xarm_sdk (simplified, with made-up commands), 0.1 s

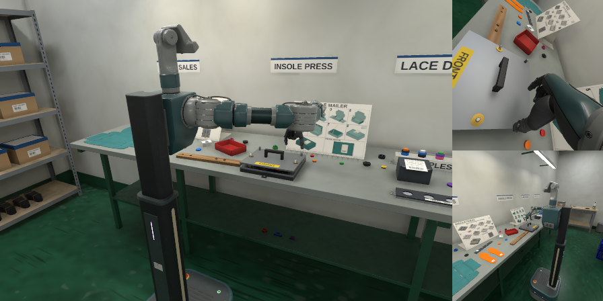R 538 -358 110, -1 -1 -100, 33 94 -1, 57, tips 16 -4 124, 15 92 126, 6 44 74, -10 41 65, -21 39 59. Base. Camera -795 -733 603, 81 47 -35, 49 -87 -4
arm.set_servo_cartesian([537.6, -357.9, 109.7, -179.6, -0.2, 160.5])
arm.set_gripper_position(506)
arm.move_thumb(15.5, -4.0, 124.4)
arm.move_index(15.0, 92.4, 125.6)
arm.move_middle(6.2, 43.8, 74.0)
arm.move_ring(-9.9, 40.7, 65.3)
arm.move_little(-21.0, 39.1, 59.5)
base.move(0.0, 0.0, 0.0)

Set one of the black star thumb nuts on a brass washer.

arm.set_servo_cartesian([573.0, -300.1, 115.5, -180.1, -0.1, 150.5])
arm.set_gripper_position(364)
arm.move_thumb(14.5, 8.5, 124.4)
arm.move_index(15.0, 81.8, 125.6)
arm.move_middle(6.1, 44.1, 74.5)
arm.move_ring(-10.0, 40.8, 65.2)
arm.move_little(-21.4, 39.4, 59.3)
base.move(0.1, 0.0, 0.0)
